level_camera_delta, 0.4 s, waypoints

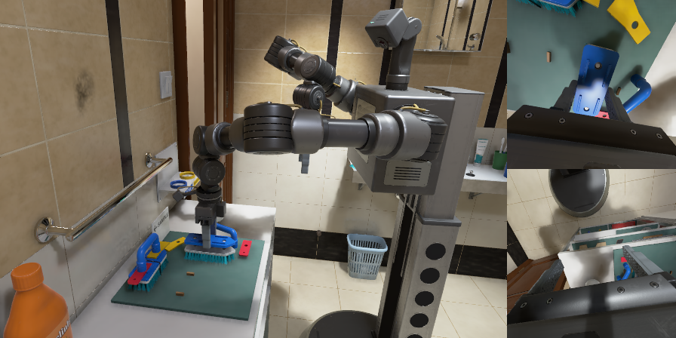R 168 321 1012, 0 100 0, -7 0 -100, 110. L -109 499 842, 1 100 0, 15 0 99, 51. Base. Camera 568, 1 32 95, 100 -3 0

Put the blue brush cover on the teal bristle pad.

R501500500 L500510500501500500490 B500500500
